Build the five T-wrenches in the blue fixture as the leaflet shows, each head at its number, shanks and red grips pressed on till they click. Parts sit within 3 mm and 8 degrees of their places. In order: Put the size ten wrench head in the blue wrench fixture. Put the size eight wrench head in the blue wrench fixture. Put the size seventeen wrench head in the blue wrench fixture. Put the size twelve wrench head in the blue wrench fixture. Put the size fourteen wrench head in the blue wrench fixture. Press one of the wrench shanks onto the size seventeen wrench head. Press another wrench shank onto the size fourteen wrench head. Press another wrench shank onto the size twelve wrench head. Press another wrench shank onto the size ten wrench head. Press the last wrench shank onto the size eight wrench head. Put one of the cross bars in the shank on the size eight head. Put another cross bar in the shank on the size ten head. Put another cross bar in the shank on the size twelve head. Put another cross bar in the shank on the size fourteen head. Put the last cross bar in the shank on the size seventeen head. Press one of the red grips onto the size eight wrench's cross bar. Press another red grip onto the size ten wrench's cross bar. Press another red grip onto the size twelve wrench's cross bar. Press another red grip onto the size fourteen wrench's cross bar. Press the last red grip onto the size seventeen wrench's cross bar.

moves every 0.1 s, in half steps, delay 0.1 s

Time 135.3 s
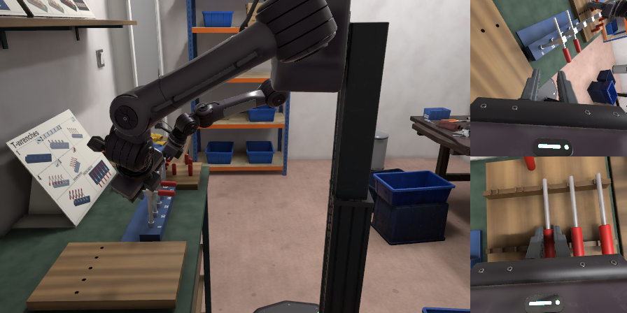C520 R427635583443582499499500600015e541566609 L451592445490569571552442563027e525502390

hold
hold
R509472500
R519444498e515494517
R539438480496500500500e528496518
R559442462
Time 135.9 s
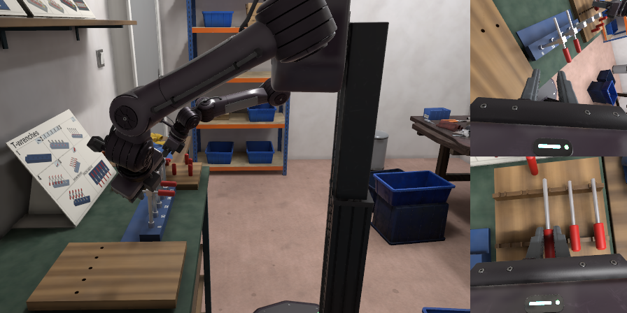C520 R431626581443582498499502600015e546565612 L450592445490569571552442563027e525502390

R574456446496500500500
R579468437493500499500
R580474435491500500500
R578474435494500501500
R580474435494500501500
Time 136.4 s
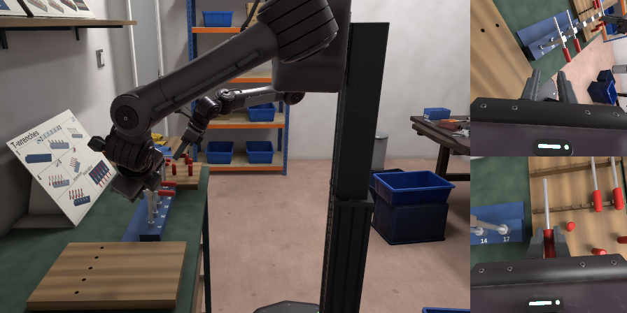C520 R452616564443582494499507600015e561564615 L451592445490569571552442563027e525502390

R579474433493500499500
R574478426493500499500
R567480421492500502500
R552486412492500502500
R535492405494500501500e434514486
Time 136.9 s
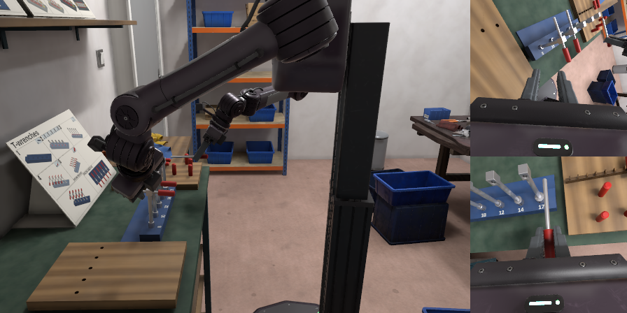C520 R471610542443581488499514599015e561562618 L451592445490569571552442563027e524502390

R519498399493500499500e420522464
R509502395493500499500e422528446
R505504396491500500500
R500502405
R487500433496500500500
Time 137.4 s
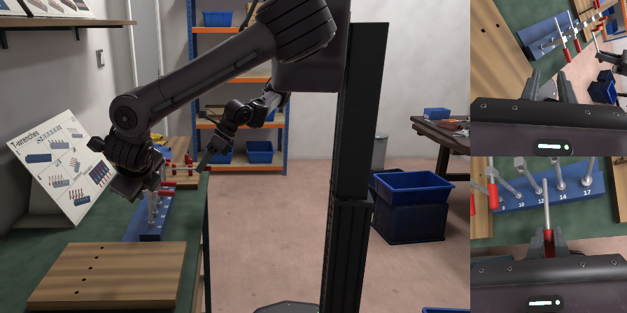C520 R473611514443580483500520598015e541568603 L450592445490569571552442563027e524502390

R474500463
R476500487
R485498500498500501500
R493498503
hold
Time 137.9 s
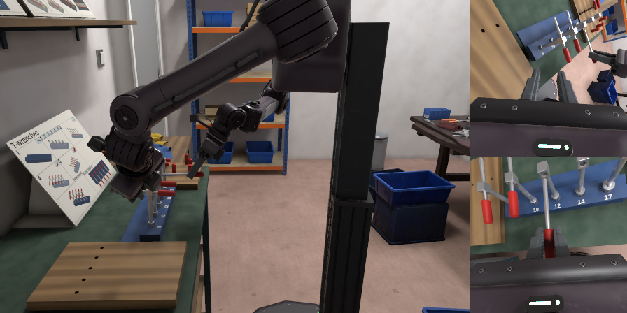C520 R467611509443580482500522598015e541571597 L451592445490569571552442563027e525502390

hold
R498498501
R494498501
R491498500501498502500
R489498501
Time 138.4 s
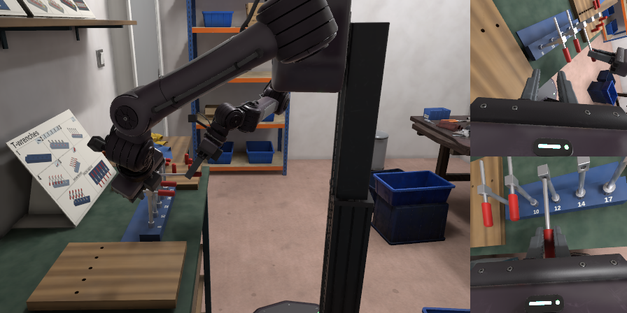C520 R466611509443580482499521598014e541571596 L451592445490569571552442563027e525502390

R483498501498500501500
R478498501
R468498502
R457498502
R453498502
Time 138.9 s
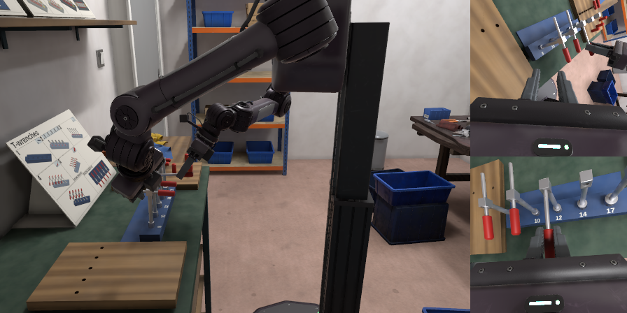C520 R457611509443580481499522598014e542572591 L451592445490569571552442563027e525502390

R454498501
R468498502
R486498502
hold
R502498504
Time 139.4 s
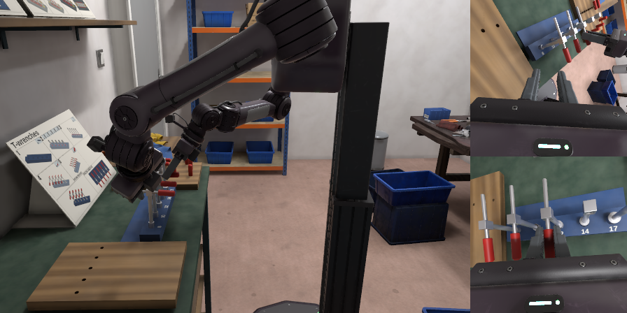C520 R449611509443580481499522598015e541573586 L451592445490569571552442563027e525502390

hold
hold
hold
hold
R503498501501500506500
R503500501500500513516
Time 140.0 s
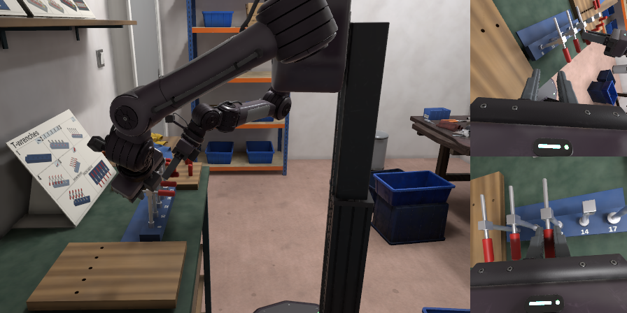C520 R449611509442580481499522598015e540573587 L450592445490569571552442563027e525502390

hold
hold
hold
R503500501
hold
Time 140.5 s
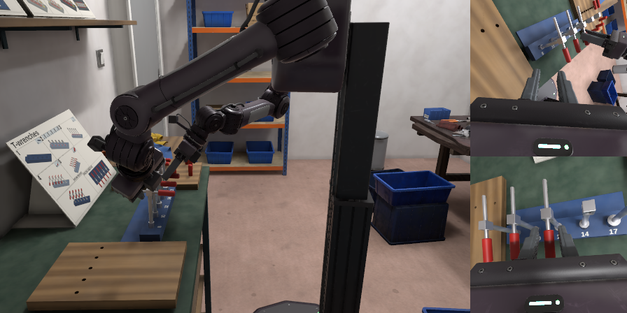C520 R449612509438576481498522597031e540572589 L451592445490569571552442563027e525502390

hold
hold
hold
R521478508
R535458519
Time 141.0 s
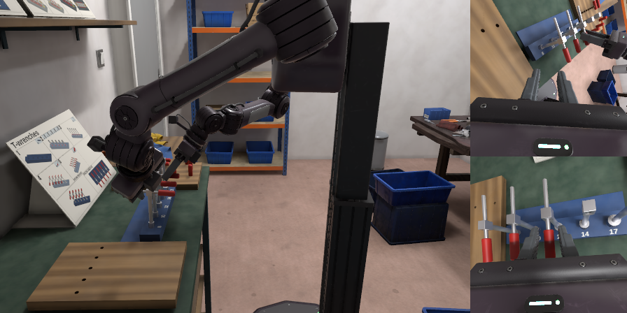C520 R451610509438576481498522597031e540572591 L450592445490569571552442563027e525502390

R523460549502500499500
R500472581506500499500
R482482599508500498500e543498526
R472492603508500498500
R469500605508500498500
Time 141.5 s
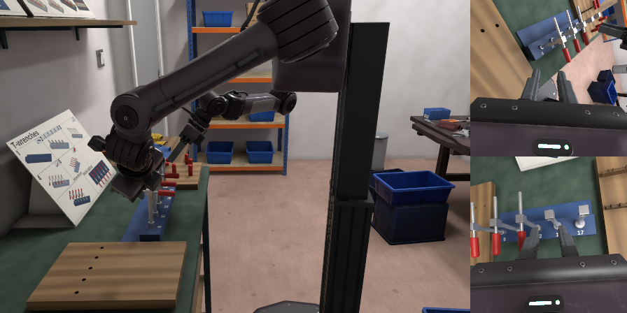C520 R450603531439578485498517599031e550571599 L451592445490569571552442563027e524502390

R469504605508502498500
R471510606508502498500
R473516605508500498500
R473524605507502497500
R473528605507502497500
